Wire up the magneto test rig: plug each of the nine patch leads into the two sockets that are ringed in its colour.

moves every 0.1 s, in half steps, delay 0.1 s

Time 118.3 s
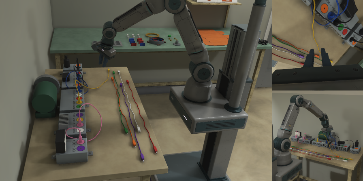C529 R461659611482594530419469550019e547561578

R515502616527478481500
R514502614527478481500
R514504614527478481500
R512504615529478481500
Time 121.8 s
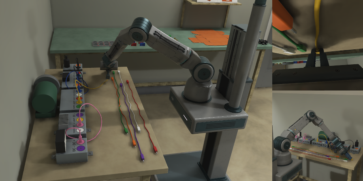C529 R464695671492564577401500490011e510597578

R503472486488508509500
R504438475483514513500
R504412464480516514500
R504398460478518516500
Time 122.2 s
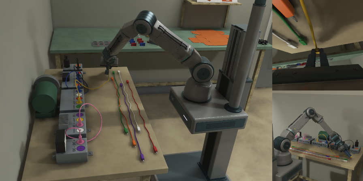C529 R465685666493571570400492499011e520584583

R504394460476520517500
R503396456476520517500
R501402446478518515500
R498422424478518515500
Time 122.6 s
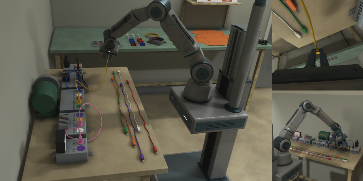C529 R465663657493580559403481514011e535570587

R493446405478518517500
R488472392478520517500
R486490388476520515500
R486500386476518515500
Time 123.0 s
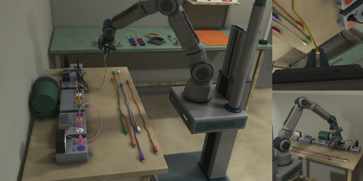C529 R463656635490588547409473531011e543564582

R486502386478518516500
R488500385478518516500
R486500386478518516500
R486500388476518517500
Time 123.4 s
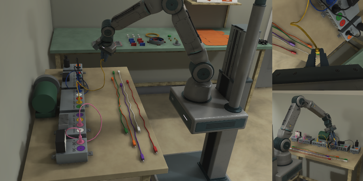C529 R461656612485593534417469546011e547561577

R485500384476518517500
R485500384478518515500
R486500386478518515500
R486500386476518517500
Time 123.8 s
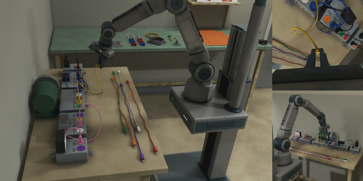C529 R458656588478595522428469562011e549560572

R488500387476518517500
R486500386478518516500
R486500386478518516500
R487500383478518516500
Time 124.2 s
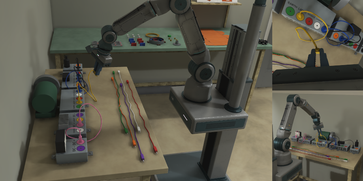C529 R455656564468594510441472575011e551560567

R488500385476518517500
R486502386476518517500
R486500386476518517500
R486498386478518516500
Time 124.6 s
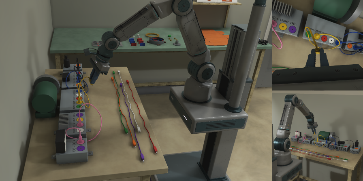C529 R452656541458591500455479587011e552560560

R486500386478518516500
R486508388478518516500
R485516390476518517500
R483542408476518517500
